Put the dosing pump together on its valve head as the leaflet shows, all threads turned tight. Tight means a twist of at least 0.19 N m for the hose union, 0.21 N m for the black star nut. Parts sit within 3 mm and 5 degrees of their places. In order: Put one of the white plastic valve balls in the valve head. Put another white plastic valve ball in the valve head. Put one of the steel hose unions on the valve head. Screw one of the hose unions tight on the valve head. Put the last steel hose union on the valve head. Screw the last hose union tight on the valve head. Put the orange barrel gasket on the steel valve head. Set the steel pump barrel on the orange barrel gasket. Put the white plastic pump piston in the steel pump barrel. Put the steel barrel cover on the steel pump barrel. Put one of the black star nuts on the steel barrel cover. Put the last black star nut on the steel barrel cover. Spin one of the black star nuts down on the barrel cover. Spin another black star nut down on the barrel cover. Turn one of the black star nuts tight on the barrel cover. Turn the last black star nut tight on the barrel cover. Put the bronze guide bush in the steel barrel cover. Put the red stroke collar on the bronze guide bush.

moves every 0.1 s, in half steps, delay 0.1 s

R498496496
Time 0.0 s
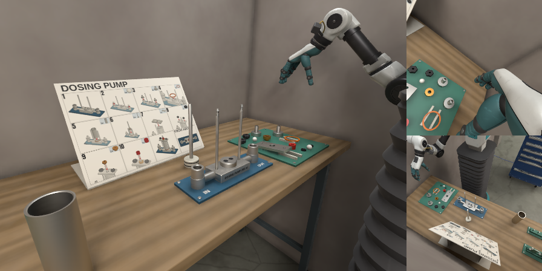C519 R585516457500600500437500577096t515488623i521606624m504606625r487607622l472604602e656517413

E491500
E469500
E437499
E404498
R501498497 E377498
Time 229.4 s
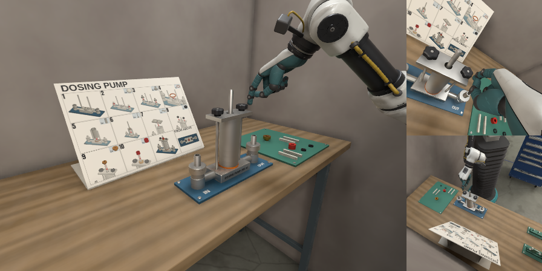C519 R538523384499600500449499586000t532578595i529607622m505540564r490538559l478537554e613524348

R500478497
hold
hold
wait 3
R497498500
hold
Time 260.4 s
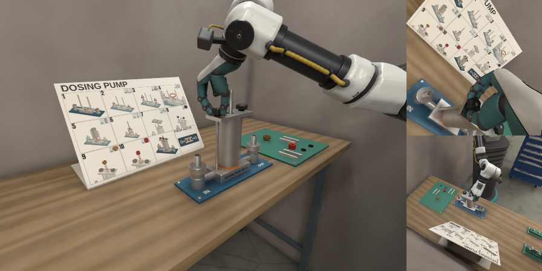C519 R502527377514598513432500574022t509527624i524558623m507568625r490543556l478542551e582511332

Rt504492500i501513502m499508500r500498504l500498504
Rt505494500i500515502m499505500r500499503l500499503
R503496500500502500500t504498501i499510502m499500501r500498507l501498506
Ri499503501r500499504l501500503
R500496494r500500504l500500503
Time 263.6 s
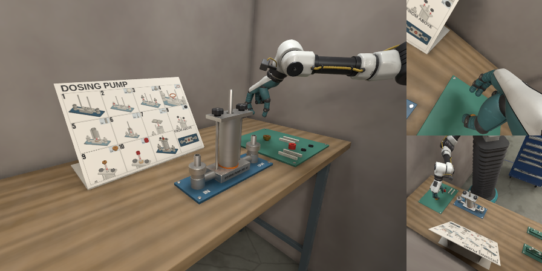C519 R548544441504600498439504579044t515517624i524576625m506576626r490540566l479539560e634498390

R570560558503496506500
R550550541501498504500
R530540524503498503500
R514522508
hold
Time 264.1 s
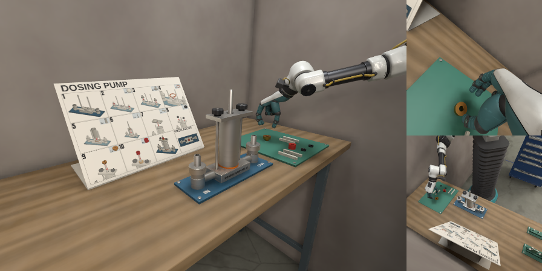C519 R560558453500600500437500577044t515517624i524576625m506577626r490540566l479539560e645491394

R500498497
hold
hold
R501514499500508500500
R501532499499516499500
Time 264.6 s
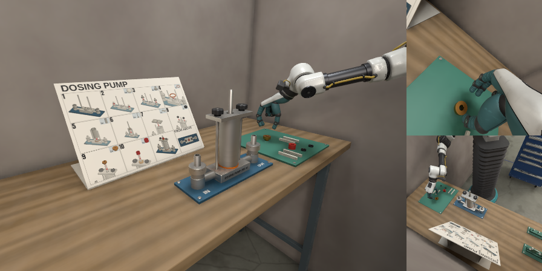C519 R561558453500600501437499577044t515517624i524576625m506577626r490540566l479539560e646492394

R500544497499516499500
R497542497500508500500
R500536497
R500528497
hold
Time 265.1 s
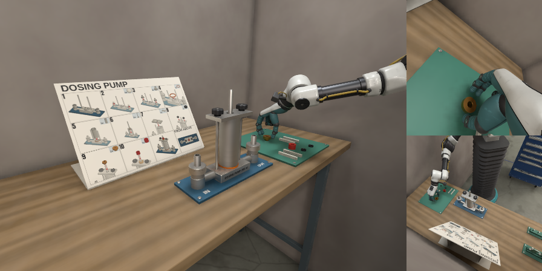C519 R561569453500600500443500582044t515517624i524576625m506577626r490540566l479539560e640502387

R500502497
hold
hold
Rt500512500i500488500m500488500
hold
Rt500511500i500487500m500487500
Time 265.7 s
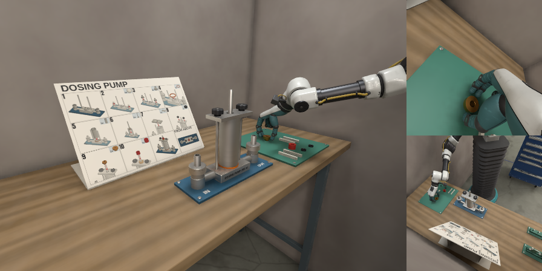C519 R561570453500600500443500582032t515523624i524570626m506570626r490540566l479539560e639503386

Rt500500499i500499499m500499499
Rt500506498i499499499m500498498r500500499l500501498
Rt501512496i499497498m500497497r500500497l501500497
Rt501514497i499495499m500495498l501500497
Rt501513497i499493498m500493498r500500497l501501497
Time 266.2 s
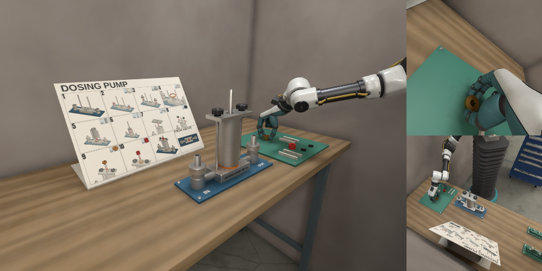C519 R561570453500600500443500582025t515527624i524566625m506567625r490540564l479539558e639503386

R500488497r500500497l501500497
R499474496r500500497l500500498
R493460487501502501500r500500497l500500498
R480448472501504501500
R466438455501504501500r500501497l500501498
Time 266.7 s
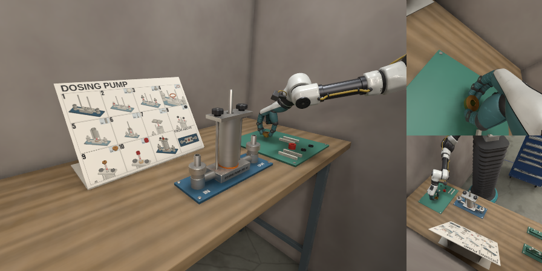C519 R560566452499600500444499583024t515527624i523566625m506567625r490540560l479539554e641501388

R453422445503504503500
R447414439504504501500
R446408438504504501500r500501499l500501499
R446404438503504503500
R449404441
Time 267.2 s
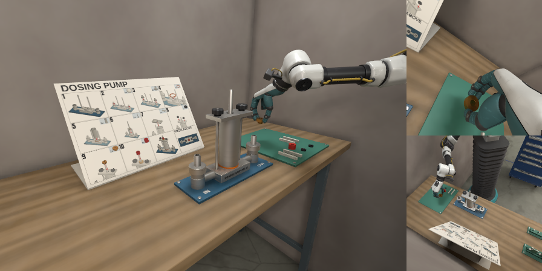C519 R548546438498600504447496585024t515527624i523566625m506567625r490541557l478541552e640500389

R450404439501500501500t500512497r499501499l500501499
R450404439
R450408434
R449412430499498499500
R447422422499496499500
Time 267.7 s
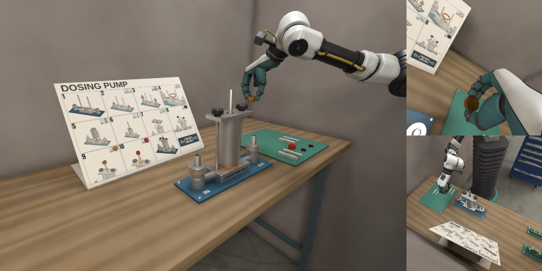C519 R535523423497600505448494585024t515527624i523566625m506567625r490542556l478542551e626504384

R444428417497496497500
R443440410497496497500
R440448404497496497500
R443462401497496497500
R446472404497496497500
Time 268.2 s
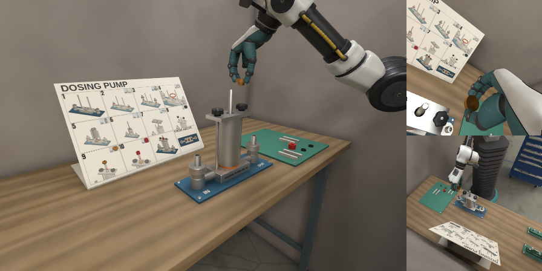C519 R520508402498600502445497583024t515527624i523566625m506567625r490542556l478542551e598510364

R456486420497496497500
R469496441496498499500
R483502463
hold
hold
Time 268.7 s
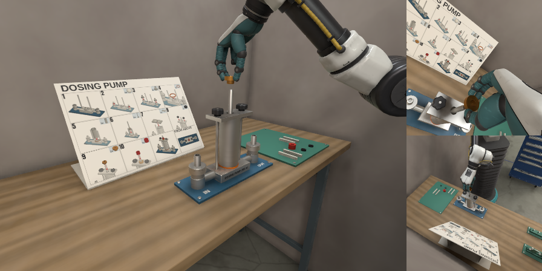C519 R512506386500600499443501582024t515527624i523566625m506567625r490542556l478542551e584509346

hold
hold
R503508494504500499500
R503520492506500497500
R504526493
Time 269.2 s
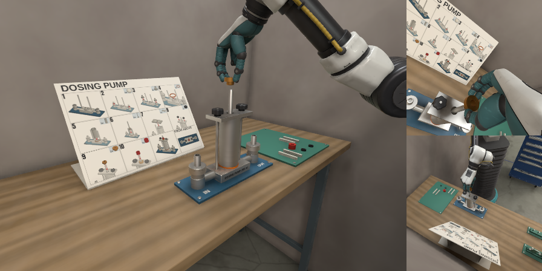C519 R512508386501600501443500582024t515527624i523566625m506567625r490542556l478542551e584509345

R504528496
R504542499
R501554499
R501556499
R500550497
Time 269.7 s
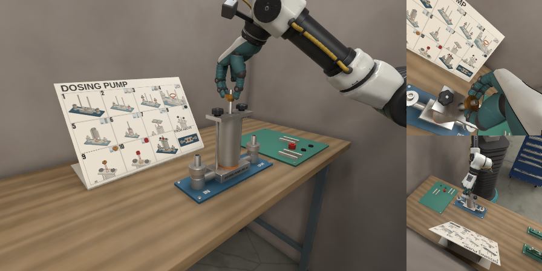C519 R512519386501600502443499582024t515527624i523566625m506567625r490542556l478542551e588513343

R501540496
R503530497
hold
R501502499
hold
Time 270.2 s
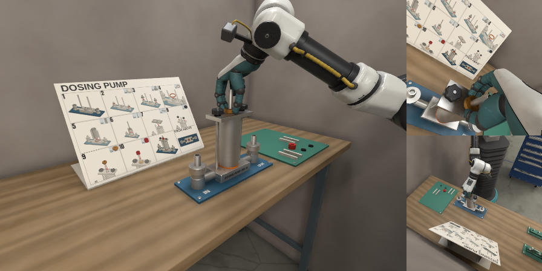C519 R512527386501600502443499582025t515527624i523566625m506567625r490542556l478542551e592516342

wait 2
Ri500494499r500501500
Rt500506499i500497500m500497499
Rt500499500i500501500m500501500r500499500
Rt500498500i499503500m500502500r500499500
R501496496t500496500i499505500m500504500
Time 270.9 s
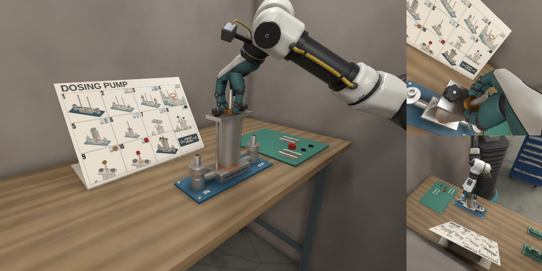C519 R512527386501600502443499582027t515526624i524567625m506568625r490542556l478542551e592516343

R503478497t500494500i500507500m500507500r500499502l500499502
R503456497t500493500i500507500r500499504l500499503
R501430499t500496500m500503500l501498506
R501420499i500501500r500499506l501499504
R506434500l500500503
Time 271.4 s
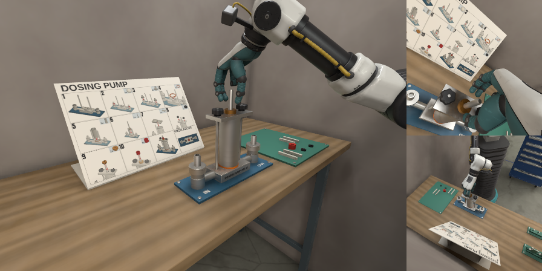C519 R512518386501600502443499582041t515519624i523575625m506575626r490541560l478540555e590514343

R513456507500502500500t500501500r500500504l500500502
R527480524501506499500r500500502
R544494544500510500500r500500502
R562506565500516500500l500500501
R578514577501520501500
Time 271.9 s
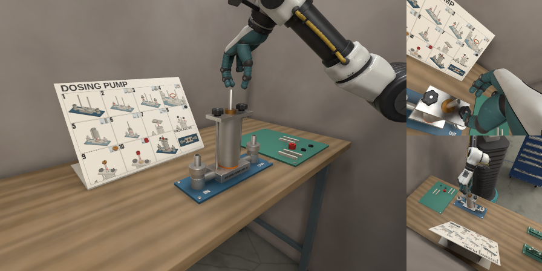C519 R518511392501600502447499585040t515519624i523574625m506575626r490540565l478540558e589512349

R584524580501526501500
R585532576501528501500l501499501
R585544570500530500500
R584556563499532501500
R582566553499534501500
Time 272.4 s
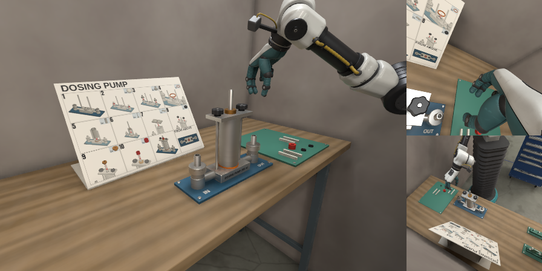C519 R539520412501600502468499595040t515519624i523574625m506575626r490540566l479539559e612513371

R581574546500532500500
R579578539500530500500
R579580534499528501500
R579582531499526501500
R579580531500524500500
